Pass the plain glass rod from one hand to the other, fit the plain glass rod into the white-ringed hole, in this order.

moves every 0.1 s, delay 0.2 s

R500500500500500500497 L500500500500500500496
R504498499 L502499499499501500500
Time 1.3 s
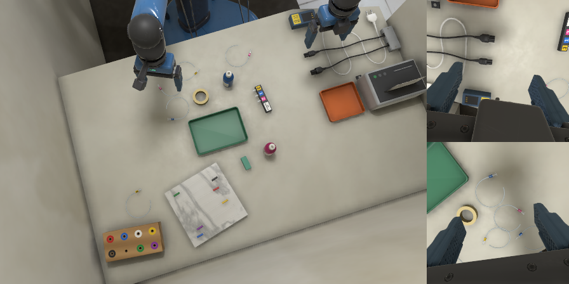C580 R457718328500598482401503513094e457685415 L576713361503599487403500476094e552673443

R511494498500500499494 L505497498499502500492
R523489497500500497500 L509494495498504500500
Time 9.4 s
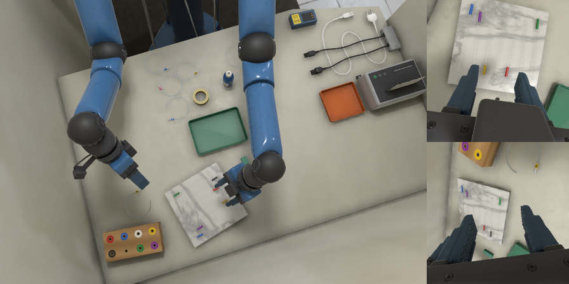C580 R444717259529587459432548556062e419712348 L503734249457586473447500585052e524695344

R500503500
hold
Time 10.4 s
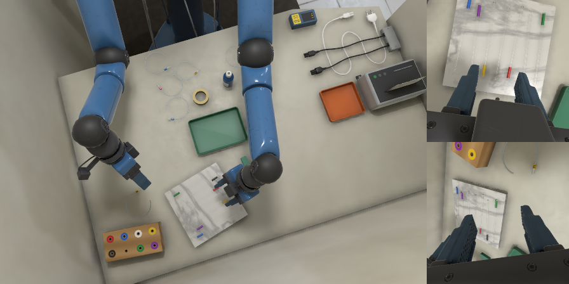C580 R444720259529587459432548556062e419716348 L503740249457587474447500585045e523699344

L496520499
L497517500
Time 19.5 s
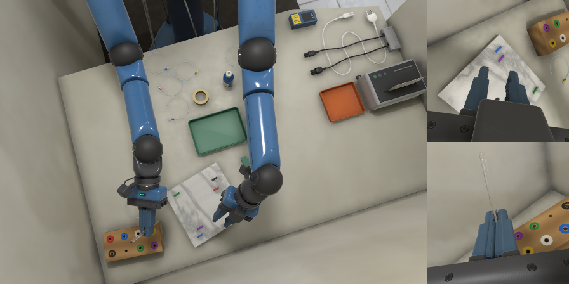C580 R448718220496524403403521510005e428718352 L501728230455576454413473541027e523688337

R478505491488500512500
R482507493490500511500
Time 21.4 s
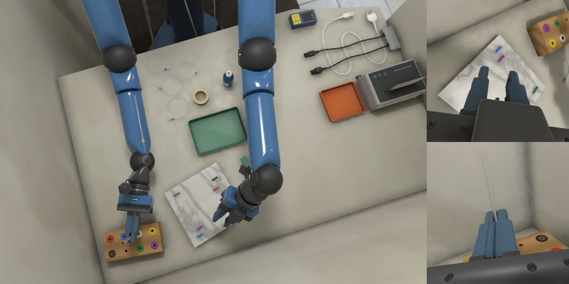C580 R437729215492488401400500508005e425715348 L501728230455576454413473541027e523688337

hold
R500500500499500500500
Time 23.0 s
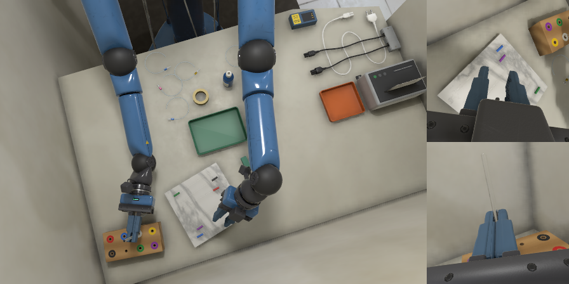C580 R437731214493485401400500507005e425717347 L501730230455576454413473541027e523691337

R500506500e500504501 L500505500e500505500
R499508500e500505500 L500505500e500505500
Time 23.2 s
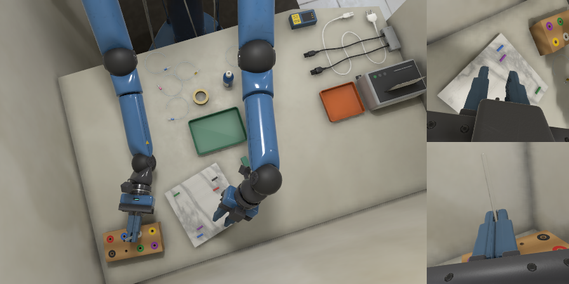C580 R437731215493485401400500507005e425718347 L501731231455576454413473541027e523692337

R499508500e500505500 L500506499e500506500
R500505500e500505500 L500505500e500505500
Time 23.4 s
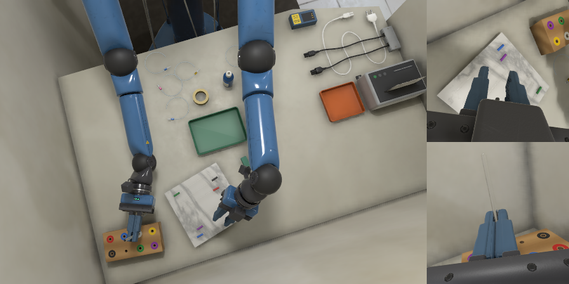C580 R437733215493485401400500507005e425719347 L501732231455576454413473541027e523693337

R500504500e500505500 L500504501e500505500
R500503500e500505500 L500504501e500505500
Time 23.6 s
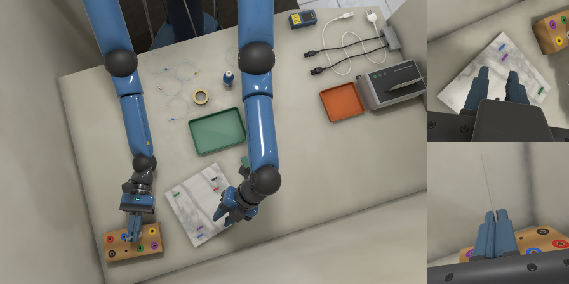C580 R437734214493485401400500507005e425720347 L501734230455576454413473541027e523694337

R500504500e500505500 L500504500e500505500
R500505500e500505500 L500504500e500505500
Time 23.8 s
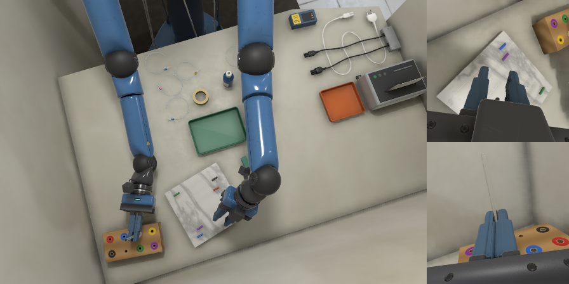C580 R437735214493485401400500507005e425721347 L501735231455576454413473541027e523695337

R500505500e500505500 L500504500e500505500
R500504501e500504500 L500504500e500505500
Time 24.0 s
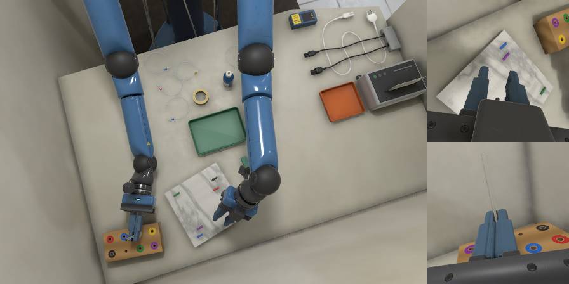C580 R437736214493485401400500507005e425722347 L501736231455576454413473541027e523696337

R500504501e500504500 L500504500e500504500
R500504501e500504500 L500504501e500504500
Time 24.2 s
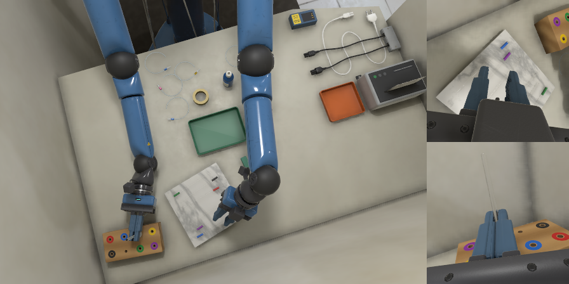C580 R437737214493485401400500507005e425723347 L501737230455576454413473541027e523697337

R500503500e500504500 L500504501e500505500
R500503500e500504500 L500503500e500504500
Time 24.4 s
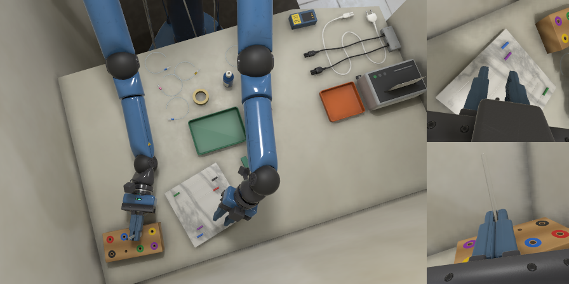C580 R437738214493485401400500507005e425724347 L501738231455576454413473541027e523698337

R500503500e500503500 L500503500e500503500
R500502500e500503500 L500502500e500503500
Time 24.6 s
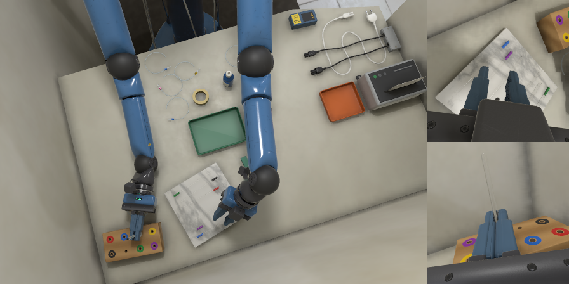C580 R437739214493485401400500507005e425725347 L501739231455576454413473541027e523699337

R500502500 L500502500
L500501500
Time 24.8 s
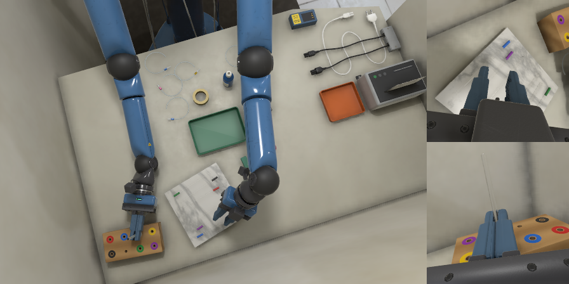C580 R437740214493485401400500507005e425726347 L501739230455576454413473541027e523700337

R500501501 L500501501
hold
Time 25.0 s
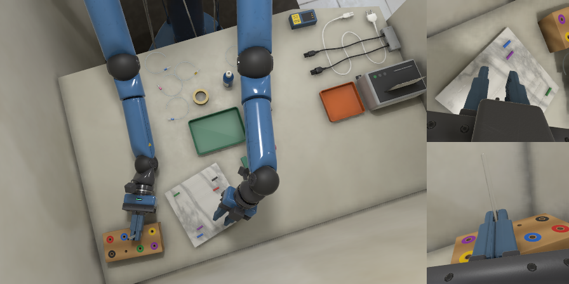C580 R437740214493485401400500507005e425726347 L501740230455576454413473541027e523700337

L500501500
R500500500
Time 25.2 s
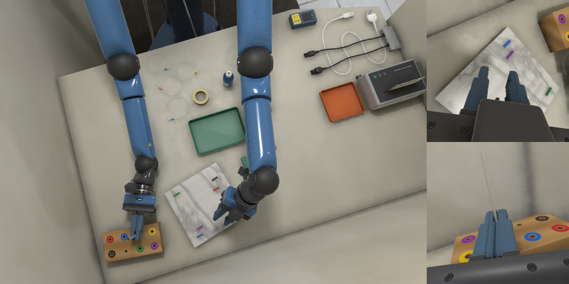C580 R437740214493485401400500507005e425726347 L501740231455576454413473541027e523700337

hold
hold
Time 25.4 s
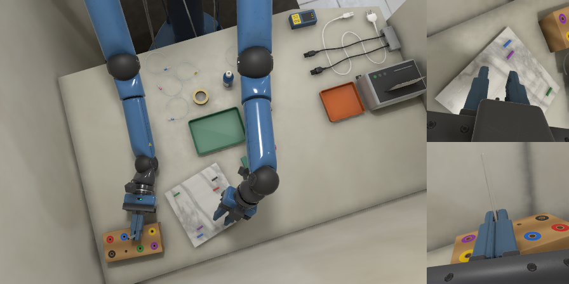C580 R437740214493485401400500507005e425726347 L501740230455576454413473541027e523700337

R500500500500500500518
hold
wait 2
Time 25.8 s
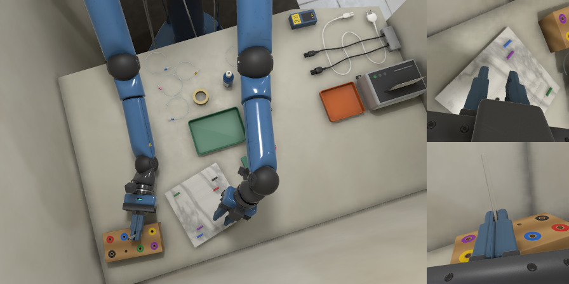C580 R437740214493485401400500507005e425726347 L501740230455576454413473541027e523700337

hold
hold
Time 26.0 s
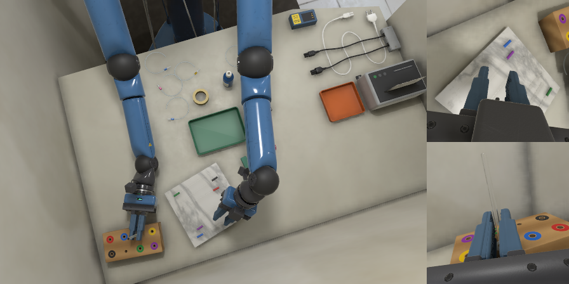C580 R437741214493485401400500507023e425726347 L501740230455576454413473541027e523700337

R500498502500500500510
R500497505501500500500
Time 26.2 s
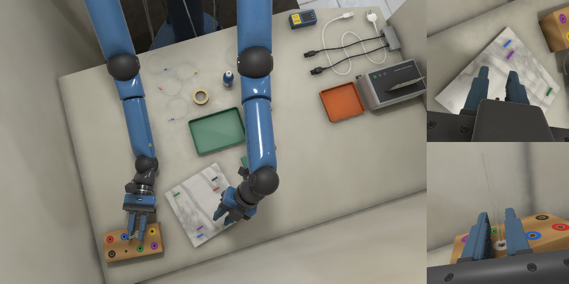C580 R437741214493485401400500507023e425726347 L501740230455576454413473541027e523700337

R500496511503500500511
R501492517504500500500
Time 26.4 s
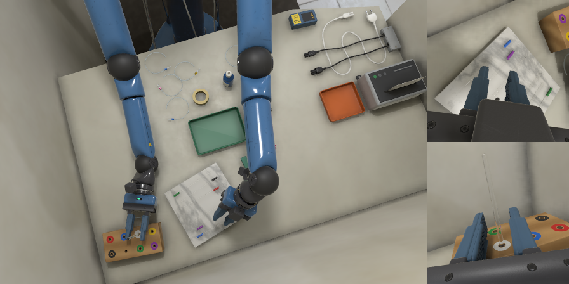C580 R437740215493486401400500507033e425727349 L501740230455576454413473541027e523700337

R502490521504500500511
R502489522504500500500
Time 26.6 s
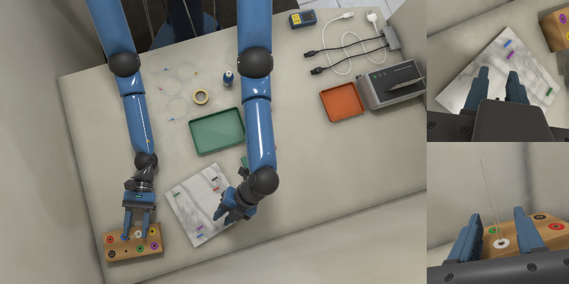C580 R437739219493489401400500508044e424731354 L501740230455576454413473541027e523700337

R502490521504500500505
R502490521504500500500
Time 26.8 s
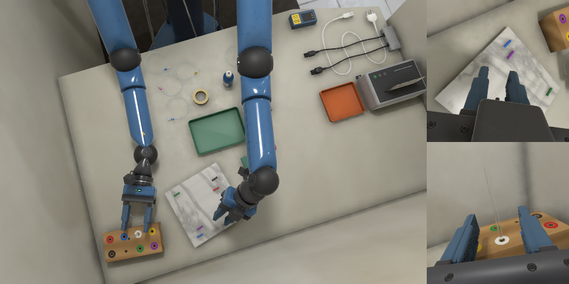C580 R437736224493492401400500507055e423735360 L501740230455576454413473541027e523700337

R502490522504500500500
R501491519504500500500
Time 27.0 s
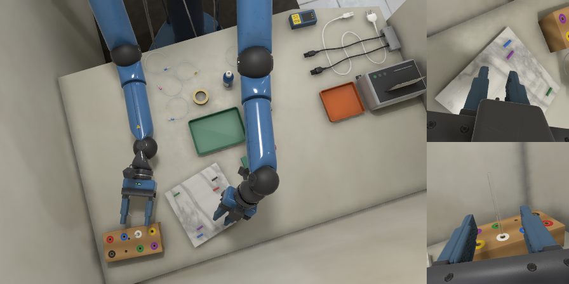C580 R438734228493496400400500507060e423738364 L501740230455576454413473541027e523700337

R501494513503500500500
R501497507
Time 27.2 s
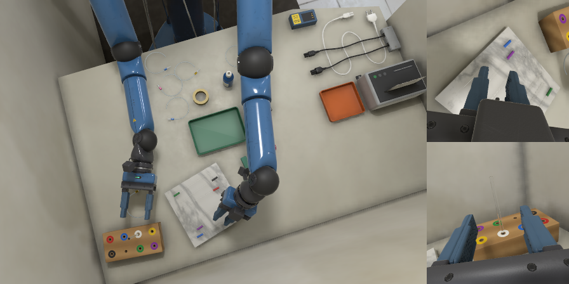C580 R438732233493499400400500507060e422740368 L501740230455576454413473541027e523700337

hold
hold
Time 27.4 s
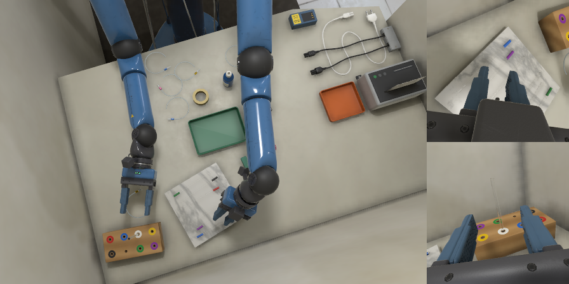C580 R438732234493500400400500507060e422741370 L501740231455576454413473541027e523700337

hold
R500499500
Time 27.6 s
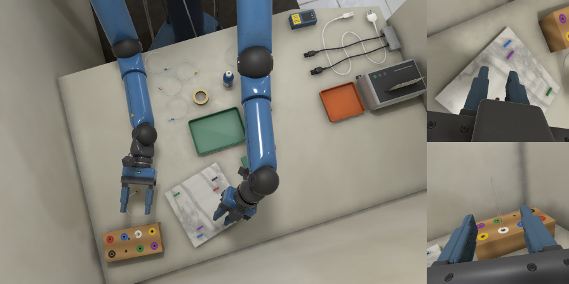C580 R438732234493500400400500507060e422741370 L501740230455576454413473541027e523700337

hold
hold
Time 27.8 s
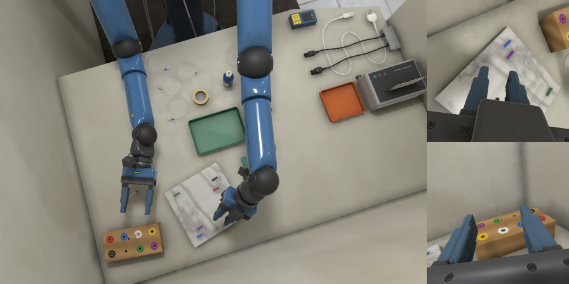C580 R438732234493500400400499507060e422741370 L501740230455576454413473541027e523700337

hold
hold
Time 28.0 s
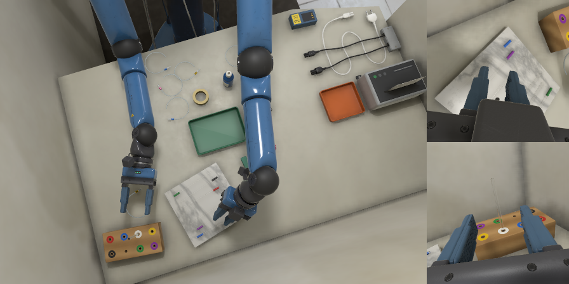C580 R438732234493500400400500507060e422741370 L501740230455576454413473541027e523700337

hold
hold
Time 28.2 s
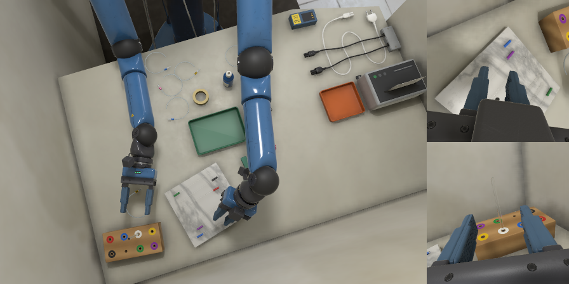C580 R438732234493500400400500507060e422741370 L501740230455576454413473541027e523700337

done
